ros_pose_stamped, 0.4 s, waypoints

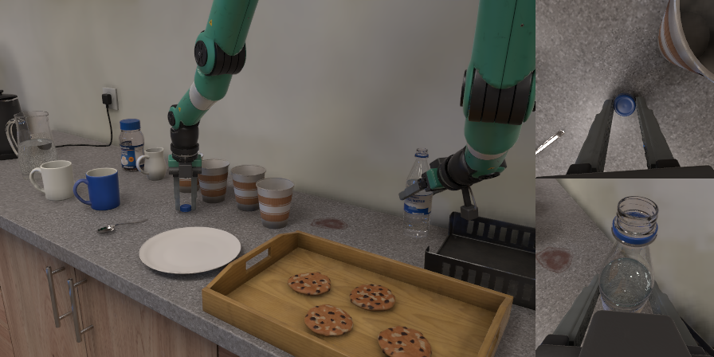R 363 79 107, 41 71 -58, 88 -48 3, 58. L 52 562 20, 4 13 -99, 85 -53 -3, 30. Base. Camera -557 -403 472, 65 69 -32, 73 -68 0
right_pose: {position: {x: 0.3628, y: 0.0793, z: 0.1068}, orientation: {x: -0.761, y: -0.458, z: -0.403, w: 0.221}}
right_gripper: {position: 0.0577}
left_pose: {position: {x: 0.0519, y: 0.5616, z: 0.0195}, orientation: {x: -0.873, y: -0.483, z: -0.050, w: 0.048}}
left_gripper: {position: 0.0295}
base: {forward: 0.0000, left: 0.0000, turn_left: 0.000}

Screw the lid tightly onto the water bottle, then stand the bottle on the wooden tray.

right_pose: {position: {x: 0.3589, y: 0.0826, z: 0.1141}, orientation: {x: -0.707, y: -0.530, z: -0.441, w: 0.155}}
right_gripper: {position: 0.0533}
left_pose: {position: {x: 0.0587, y: 0.5498, z: 0.0510}, orientation: {x: -0.874, y: -0.454, z: -0.101, w: 0.138}}
left_gripper: {position: 0.0251}
base: {forward: -0.0001, left: -0.0002, turn_left: 0.000}
